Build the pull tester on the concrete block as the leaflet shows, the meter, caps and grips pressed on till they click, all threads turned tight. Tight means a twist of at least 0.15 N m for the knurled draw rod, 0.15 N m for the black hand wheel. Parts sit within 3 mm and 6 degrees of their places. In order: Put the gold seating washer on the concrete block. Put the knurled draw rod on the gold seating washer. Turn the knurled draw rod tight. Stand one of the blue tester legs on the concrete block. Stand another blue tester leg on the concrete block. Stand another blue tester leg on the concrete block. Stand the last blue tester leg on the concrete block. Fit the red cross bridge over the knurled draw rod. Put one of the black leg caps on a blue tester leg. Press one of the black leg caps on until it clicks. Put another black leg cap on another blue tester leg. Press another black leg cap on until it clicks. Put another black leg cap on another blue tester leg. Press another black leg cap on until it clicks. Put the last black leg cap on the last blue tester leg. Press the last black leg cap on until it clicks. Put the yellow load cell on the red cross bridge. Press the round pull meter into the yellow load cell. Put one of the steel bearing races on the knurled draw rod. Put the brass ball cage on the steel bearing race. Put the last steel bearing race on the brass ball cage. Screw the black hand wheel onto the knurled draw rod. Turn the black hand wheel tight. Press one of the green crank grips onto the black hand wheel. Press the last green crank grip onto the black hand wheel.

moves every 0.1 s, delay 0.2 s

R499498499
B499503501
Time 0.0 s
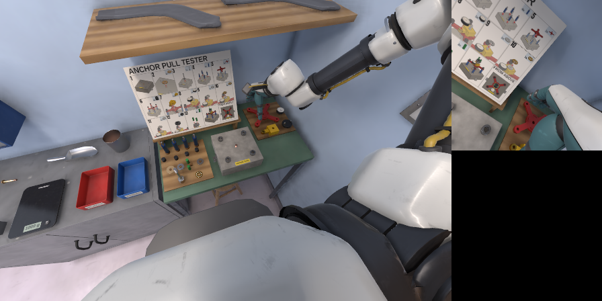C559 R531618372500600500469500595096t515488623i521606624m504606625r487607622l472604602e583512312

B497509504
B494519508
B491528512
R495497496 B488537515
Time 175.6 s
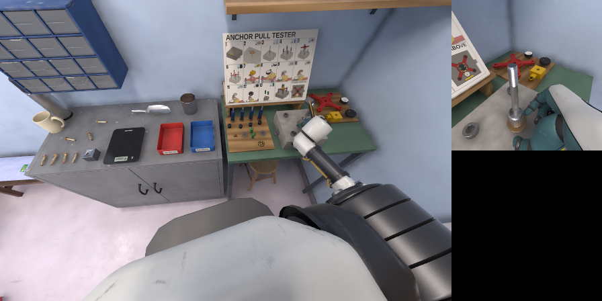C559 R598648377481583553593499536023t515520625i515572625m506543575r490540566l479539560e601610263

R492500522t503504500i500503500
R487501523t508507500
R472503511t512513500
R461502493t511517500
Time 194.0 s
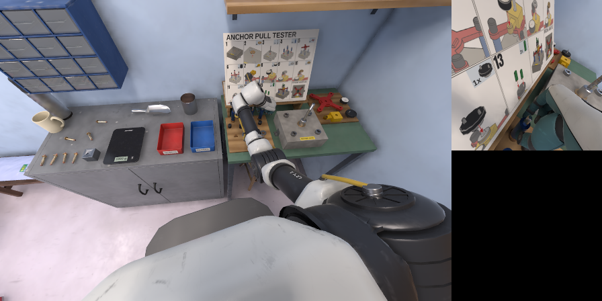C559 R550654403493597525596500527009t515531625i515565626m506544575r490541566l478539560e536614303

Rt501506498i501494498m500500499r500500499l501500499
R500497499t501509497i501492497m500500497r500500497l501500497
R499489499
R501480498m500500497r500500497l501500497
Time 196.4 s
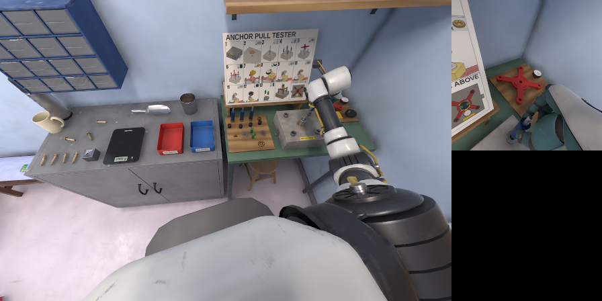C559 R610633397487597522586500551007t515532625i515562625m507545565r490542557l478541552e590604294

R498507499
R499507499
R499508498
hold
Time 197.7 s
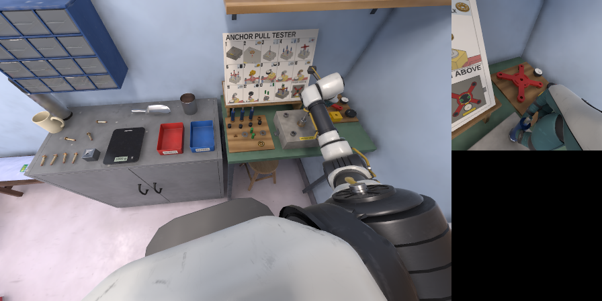C559 R610638398490597522586497551008t515531625i515563626m507545565r490542557l478541552e587607294

Ri500507500m500498504r500500503
Rm499500506r500499504l501498505
Rm499500506l500499503
Rm500500505r500500502l500500503
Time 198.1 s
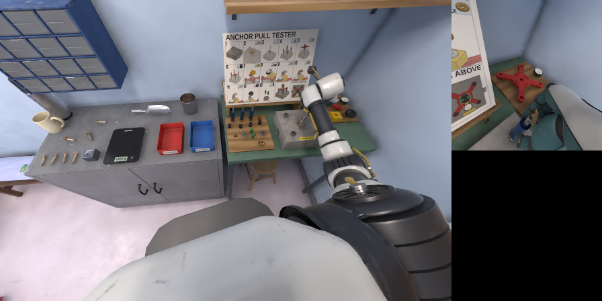C559 R610638398490597522586497551018t515524625i515570626m507544566r490542559l478541553e587607294

Rm500500502r500500502l500500502
R499492499m500500502r500500502
R499482499r500500502
R493473504500502500500r500500502l501500501
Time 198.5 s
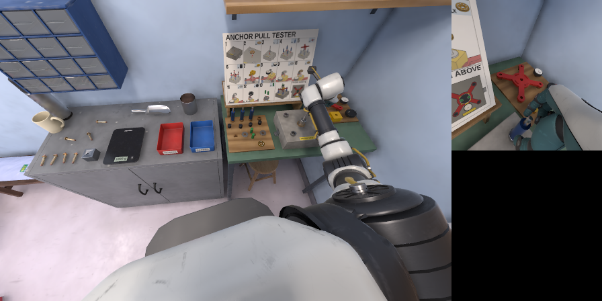C559 R610638398490597522586497551021t515522625i515572626m506544573r490541563l478540557e587607294

R482470511501505501500t500501500
R466472516501508501500l500500501
R450477513501509501500r500499501l500499501
R438484507501510501500
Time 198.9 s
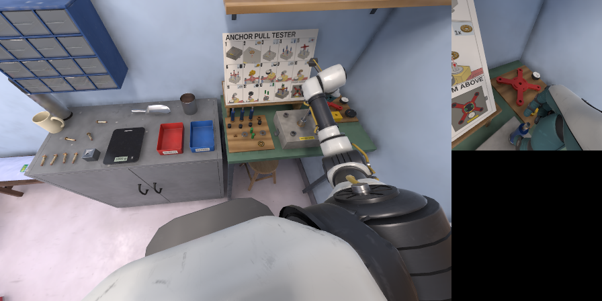C559 R607631400490597523588498548021t515522625i515572626m506544574r490541565l479540559e584605298

R432492500501509501500
R432501495500508501500
R432508492500508501500
R434513493500508501500
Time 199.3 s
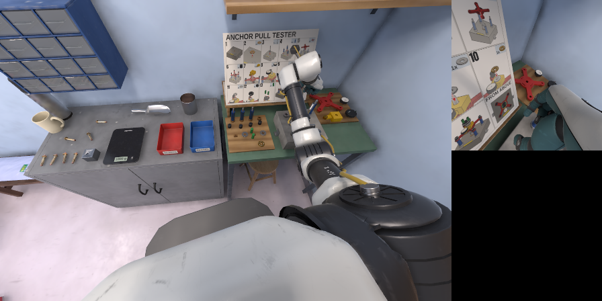C559 R586624403492596525593498537020t515523625i515572626m506544574r490540566l478539560e565608306

R434517494499507500500
R435519497499506500500
R436522499500507500500
R447522501500506501500
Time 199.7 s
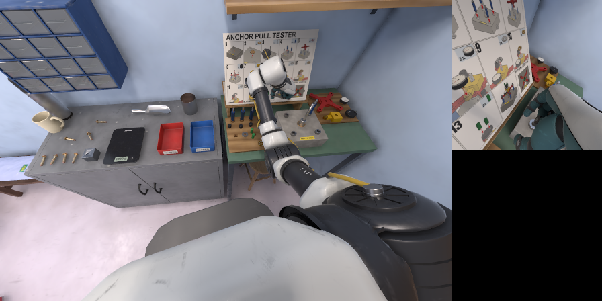C559 R561629401494596526596499527020t515523625i515572626m506544574r490540566l478539560e543612306

R462520502500504501500
R480514502500502500500
R491507500
R498501499
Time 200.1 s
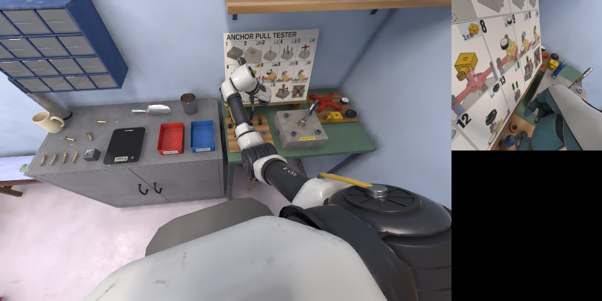C559 R540638401495597525598500519020t515523625i515572626m506544574r490540566l478539560e528610306

hold
hold
R499507499500500501500
R499516499
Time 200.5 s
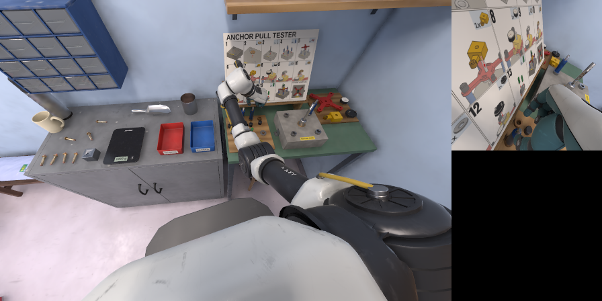C559 R538640402496597525598499519020t515523625i515572626m506544574r490540566l478539560e526609306

R500524498
R500524498
R500521498
R499515499
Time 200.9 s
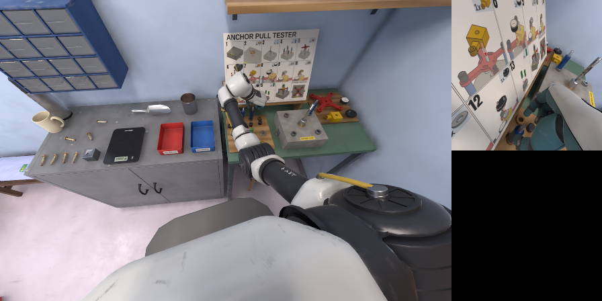C559 R538646402495597525598500519020t515523625i515572626m506544574r490540566l478539560e526610305

R499507499
hold
hold
R499498498t500506500i500495500
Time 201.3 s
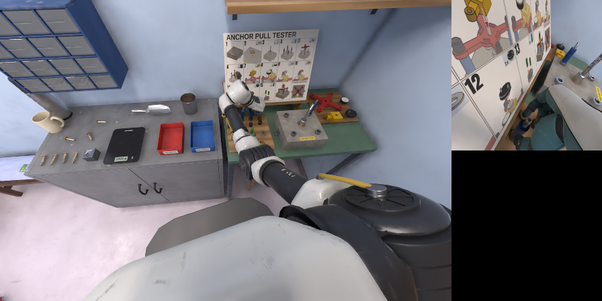C559 R538653402495597525598500519020t515523625i515572626m506544574r490540566l478539560e527611305

R499498497
Rt500506500i500495500
Rt500505500i500494500
Rt500505500i500495500
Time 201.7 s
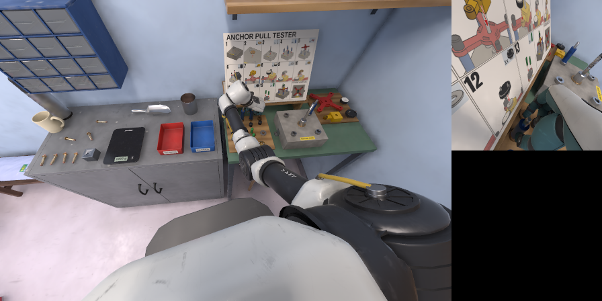C559 R538653401495597525598500519013t515528625i516568626m506544574r490540566l478539560e527611304

Rt500505500i500494500
Rt500501499i500498499
R499497499t500505498i500494498m500499499r500500499l501501499
R499490499t501508497i501492497m500500497r500500497l501500497
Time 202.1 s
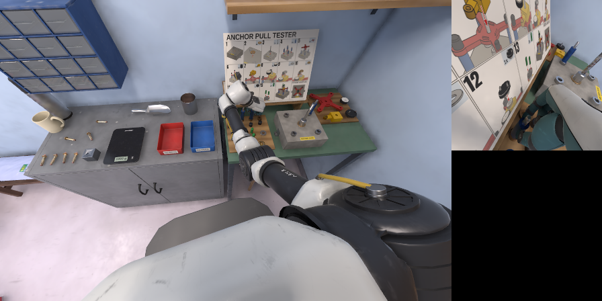C559 R538653401495597525598500519007t515531625i515563626m506544574r490540566l478539560e527611304

R501481499i501493498
R510474498501500500500m500500497r500500497l501500497
R522471497501499500500m500500497r500500497l501500497
R536466494502498500500m500500497
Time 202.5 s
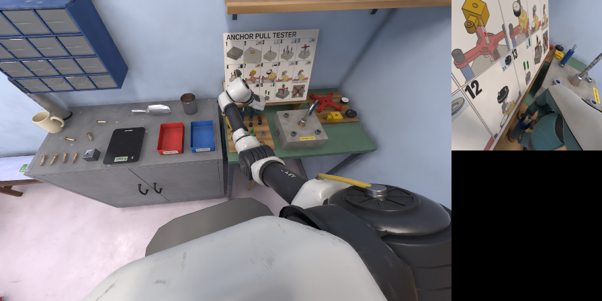C559 R538649401495597525598500519006t515532624i515562625m506544571r490540563l479539557e526611304

R548461492503497500500t500507498m500500497r500500497l500500498
R557464488502496500500
R561472486501495500500m500500497r500501498l500501499
R562483486499496500500
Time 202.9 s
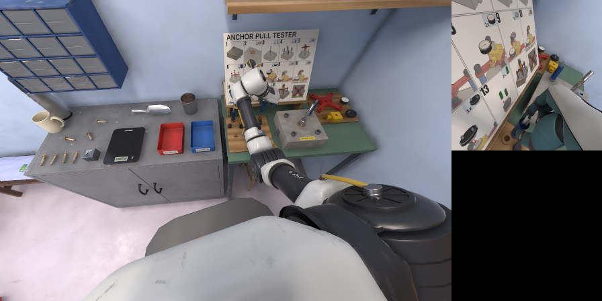C559 R553636399494596528598500521007t515532624i515562625m506544568r490540560l479539554e535614303

R558492488498497499500
R543501492497498499500m500500499r500501499l500501499
R526506495
R510504498
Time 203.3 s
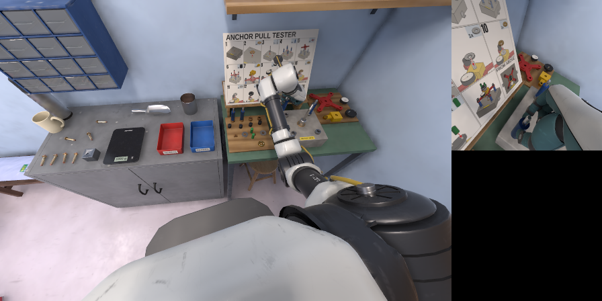C559 R576631395493596526596500527007t515532624i515562625m506544565r490541559l479540553e556615301

R503501498r499501499
hold
hold
hold
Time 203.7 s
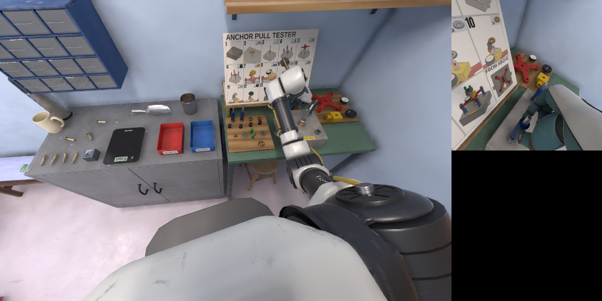C559 R581633394493596525596500527007t515532624i515562625m506544565r490542558l479541552e563615299

R499500499500500499500
R498502499501500498500
R497504498
R498506498
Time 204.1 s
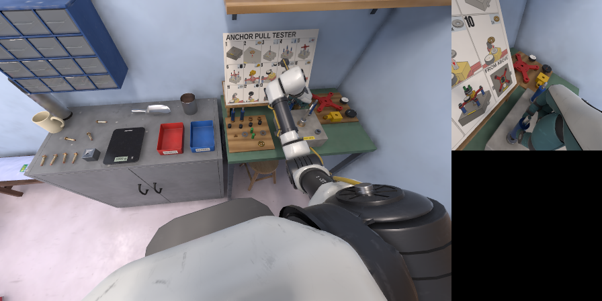C559 R581634394493597525596500527007t515532624i515562625m506544565r490542558l478541552e563615299

R499507499
R500507499
R500504498
hold
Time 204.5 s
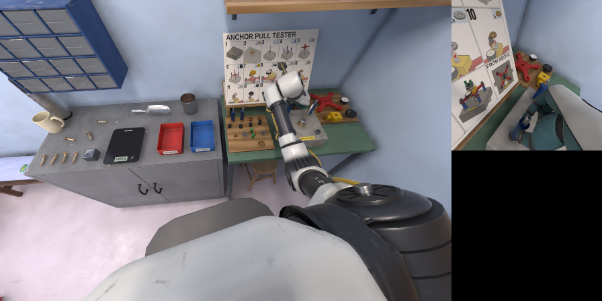C559 R580637394494596526596498527007t515532624i515562625m506544565r490542558l478541552e562616298

R499498499
R499498499
hold
Rt500504499i500497499
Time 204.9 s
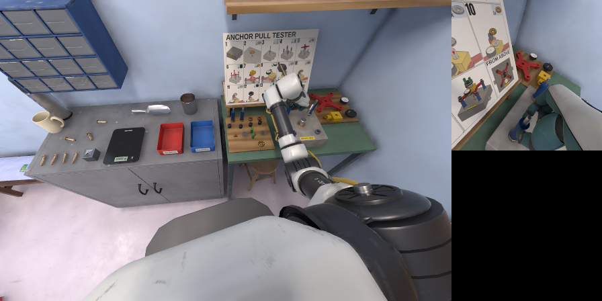C559 R580638394494596526596498527007t515532624i515562625m506544565r490542558l478541552e562617297

Rt500501500i500499500
Rt500498500i500502500
Rt500496500i500504500
Rt500492500i500507500m500500502r500500502l500500502
Rm500501504r500500503l500500503
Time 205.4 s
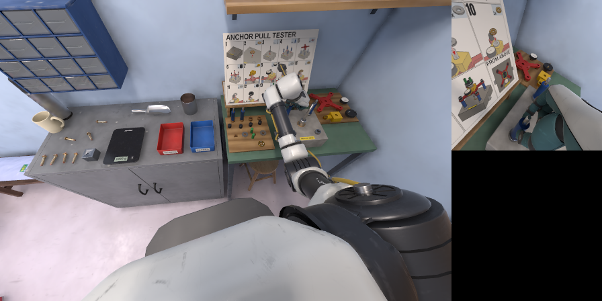C559 R580638394494596526596498527008t515531624i515564625m506544565r490542558l478541552e562617297

Rm500500504r500499504l500499503
Rm500500506r500500504l500500503
Rm500500502r500500502l500500502
Rm500500502r500500502
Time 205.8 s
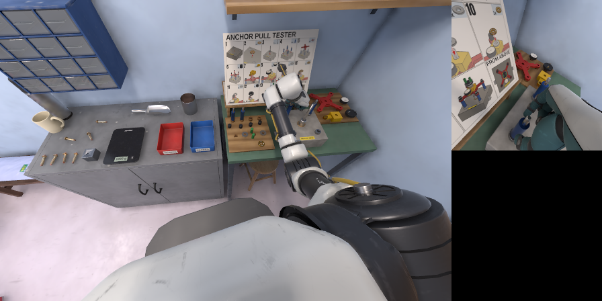C559 R580638394494596526596498527019t515524624i515570625m506545568r490542561l478541555e562617297

R499492499m500500502r500500502l500500501
R499480499
R496469502502501500500r500500502l501500501
R489463507504503501500m500500502r500499501
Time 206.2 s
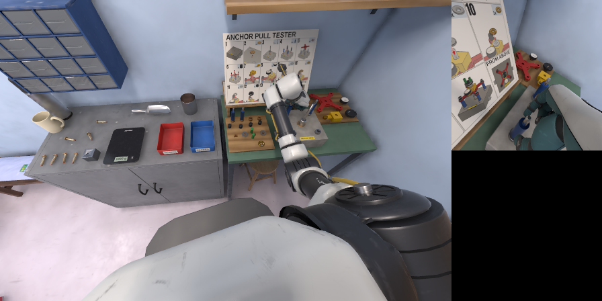C559 R580638394494596526596498527020t515523624i515571626m506544572r490541564l478541557e562617297

R473467508505505502500
R455476507506506502500r500499501l500499501
R441491503505506502500
R434502500504505501500
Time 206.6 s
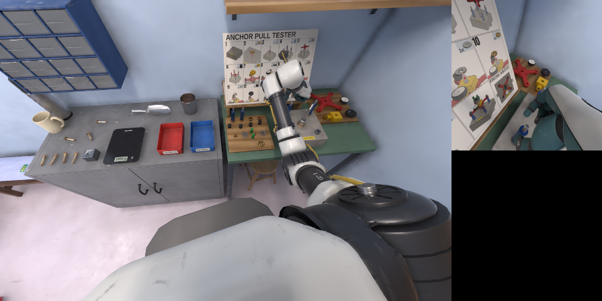C559 R576626397494595530597498524020t515523624i515571626m507544574r490541565l478540558e557614302

R433511499501504501500
R434518500499502500500l501500501
R437522503496501500500
R441526506494499499500
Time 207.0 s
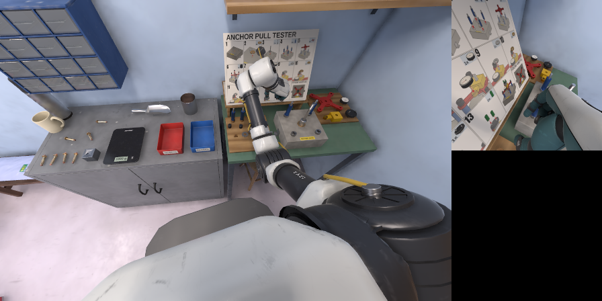C559 R553625398495593535599499517020t515523624i515571626m507544574r490540566l478539559e537614303

R451525506494498499500
R465524505495498500500
R481516502496499500500
R493507501
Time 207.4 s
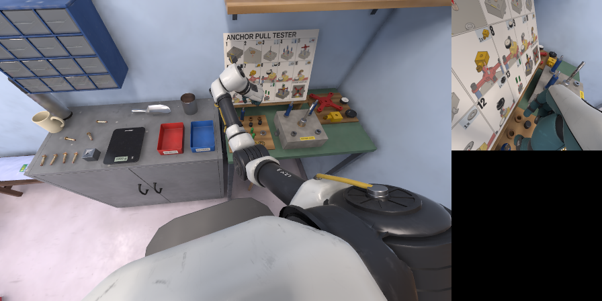C559 R530636400496596529599499517020t515523624i515571626m507544574r490540566l479539560e521609304

hold
R500498499
hold
R500500498
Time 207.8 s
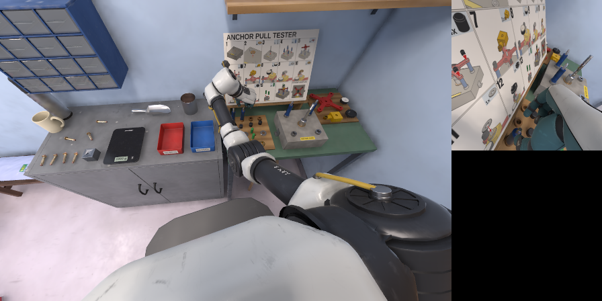C559 R525640400496597525598500518020t515523624i515571626m507544574r490540566l479539560e518607305

R500507498
R500516498500499500500
R500523499
R500524499
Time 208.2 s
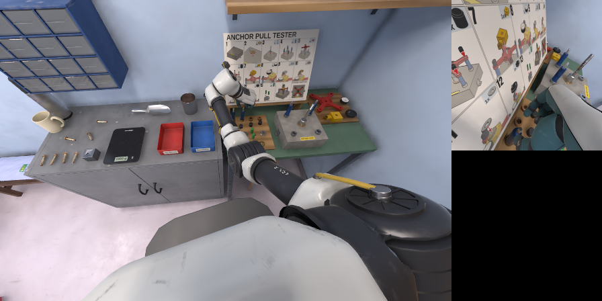C559 R525642400496597525598500518020t515523624i515571626m507544574r490540566l479539560e518607305

R499521499
R499516498
R499508498
hold
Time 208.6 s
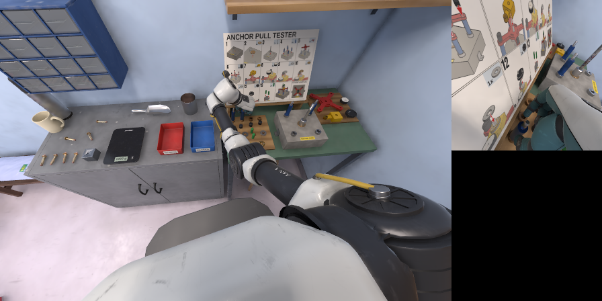C559 R525652400495597525598500519020t515523624i515571626m507544574r490540566l479539560e519608304

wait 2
R500498499
Rt501505500i500495500
hold
R499498498t500505500i499495500
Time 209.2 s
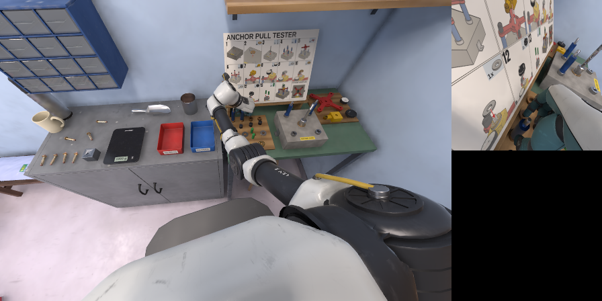C559 R526653400495597525598500519019t515523624i515571626m507544574r490540566l479539560e519608304

Rt500504500i500495500
Rt500504500i500494500
Rt500504500i501494500
Rt500501500i501494500
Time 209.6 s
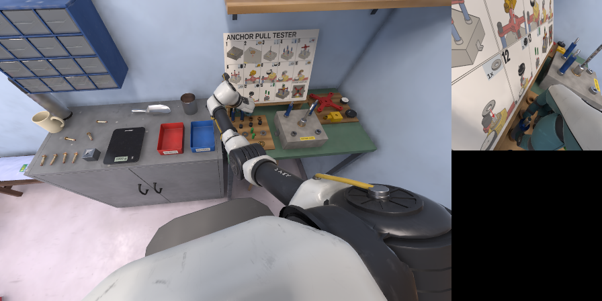C559 R525653400495597525598500519010t515529624i515564626m507544574r490540566l479539560e519609304

Rt500503499i501496499m500499499r500500499l500500499
Rt501507498i501493497m500500497r500500497l500500497
Rt501509497
Rt501510498i501492498m500500497r500500497
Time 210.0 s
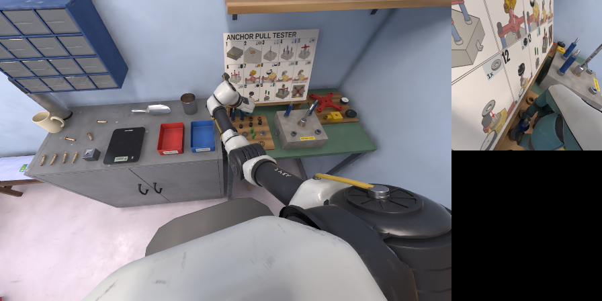C559 R525653400495597525598500519008t515529625i516561626m507544574r490540566l479540559e519609304

R499497499501500500500m500500497r500500497l501501498
Rt500508498m500500497l501501498
Rm500500497r500500497l500501498
hold
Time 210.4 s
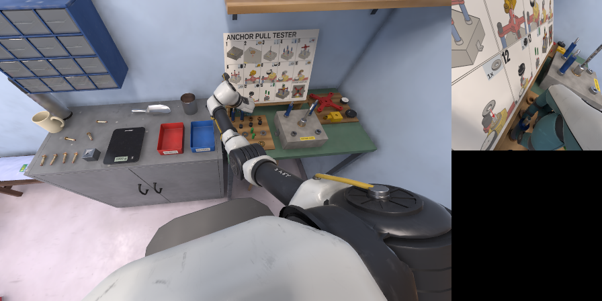C559 R525653400495597526598500519007t515531624i516561626m507544570r490540562l479540556e519609304

Rt501508498m500500497r500501497l500500498
R500494498
R500485498
R507480497500501500500m500500498r500501499l500501499
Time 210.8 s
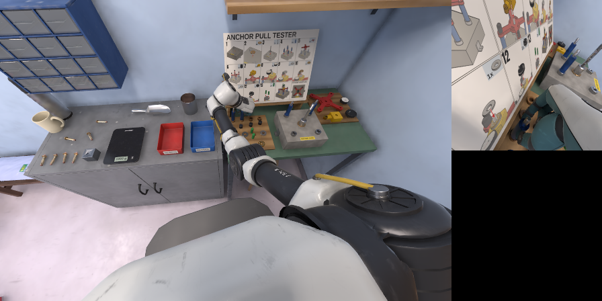C559 R525653400495597526598500519007t515531624i516561626m507544567r490541559l478541554e519609304

R520482495501503500500
R539485489501505500500
R555484481502505500500
R563481474502505501500
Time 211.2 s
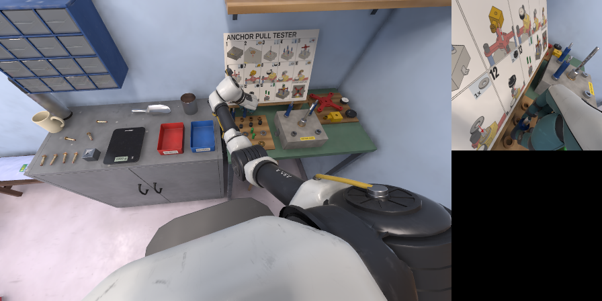C559 R531648399496596526599500516007t515530624i516561626m507544565r490542558l478542552e521610303

R564480468501505500500
R562478464
R561478462500502500500
R561479462
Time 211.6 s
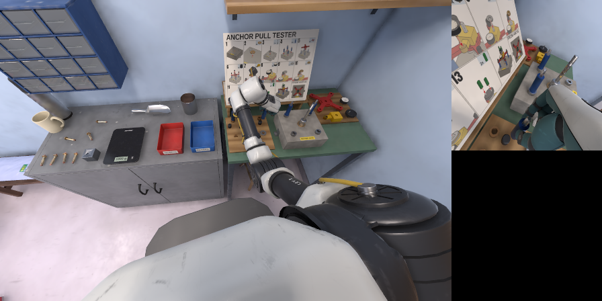C559 R554641389497596529600500510007t515530624i516561626m507544564r490542558l478542552e535618297

R563481463
R562483467499500499500
R560487473498499499500
R557490479
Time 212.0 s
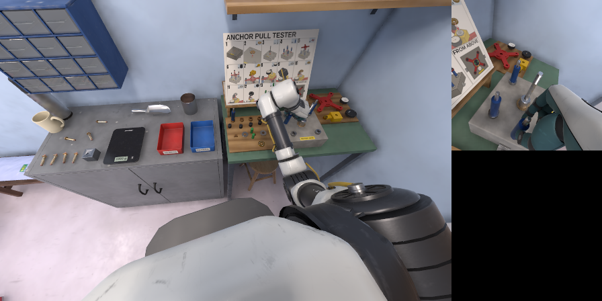C559 R579634375497596529600501509007t515531624i516561626m507544564r490542558l478542552e561623288

R554494485
R551496491499500500500
R545499495
R534503499499500500500
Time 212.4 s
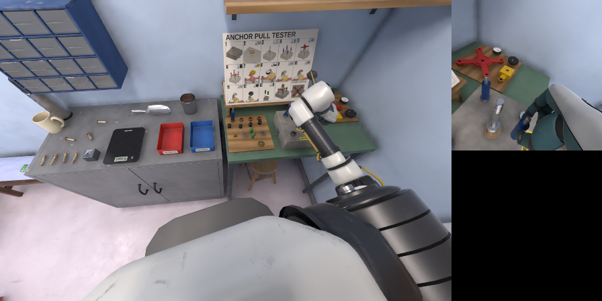C559 R601632368497596527600500510007t515530624i516561626m507544564r490542558l478542552e594610278

R521506500
R509504501
hold
hold
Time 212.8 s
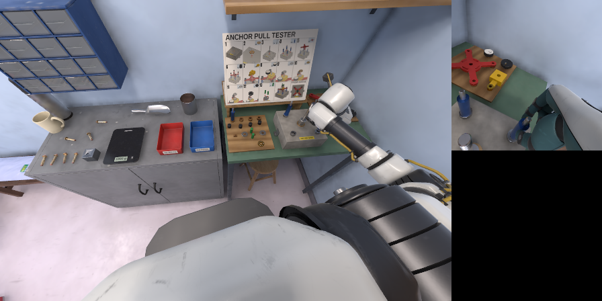C559 R613634367497596526600501510007t515531624i516561626m507544564r490542558l478542552e611592274

hold
R499500500500500498500
R498502500500500497500
R497504499
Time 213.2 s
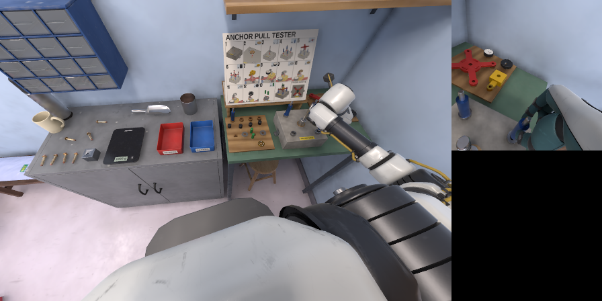C559 R613634368497596526600500510007t515531624i516561626m507544564r490542558l478542552e612591274

R497506499
R498508499
R499508500
R499504500
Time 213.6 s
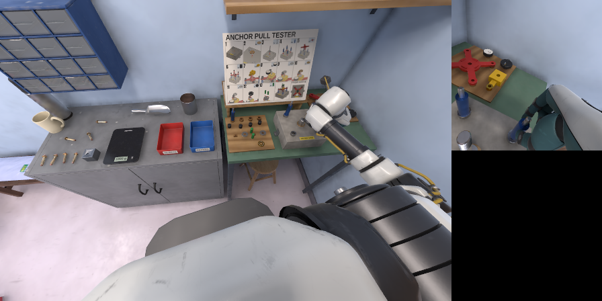C559 R613636367499597526599498510007t515531624i516561626m507544564r490542558l478542552e609597274

R499500500500500499500
hold
hold
hold
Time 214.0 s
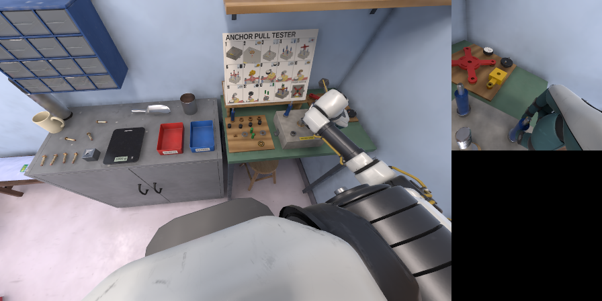C559 R613638367500597526599497510007t515531624i516561626m507544564r490542558l478542552e606599273

hold
hold
R499499500
hold
Rt502508498r500501500
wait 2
Rt500504499i500496499
Rt499500500i500501500r500499500
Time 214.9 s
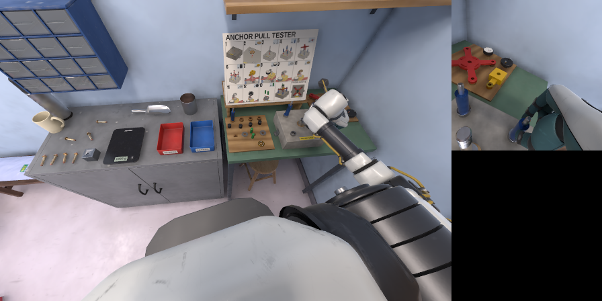C559 R613638368500597526599497510007t516530624i516561626m507544564r490542558l478542552e606600273

Rt499498500i500502500
Rt500496500i500504500
Rt500491500i500511500m500500502r500500502l500500501
Rt499493500i499509500r500500502l501498503
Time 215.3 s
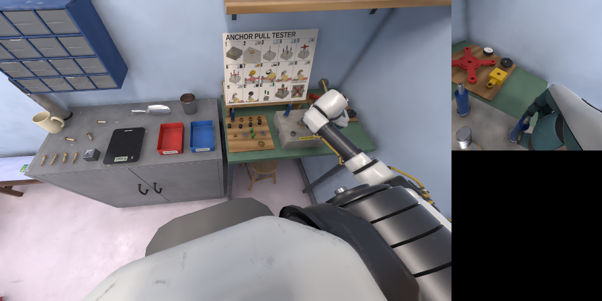C559 R613638368500597526599497510009t516529625i516562626m507544564r490542558l478542552e606600273

R498498500t499497500i499505499m500499507r500499506l500499502
Rm499499507l501498504
Rm499500506r500499505
Rm500500502r500500502l501499503
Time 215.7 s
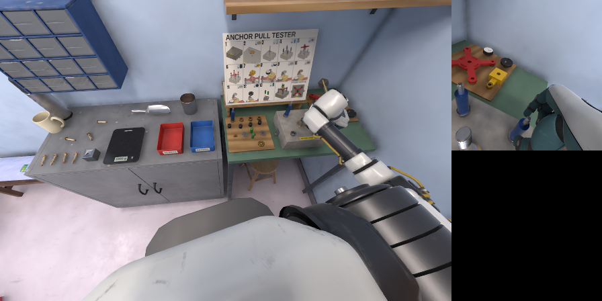C559 R613638367500597526599497510021t515522624i515571626m507544567r490541560l478540555e606600273

R499493500m500500502r500500502l500500502
R499482500i500499500l500500502
R496468505500499500500
R491456512501498501500m500501501
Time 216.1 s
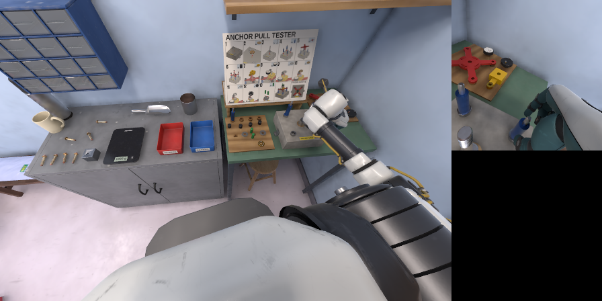C559 R613638368500597526599497510020t515523625i515572625m506543573r490540565l479539558e606600274

R479454521503497501500
R465460525503497501500
R452471527503497501500
R443478526
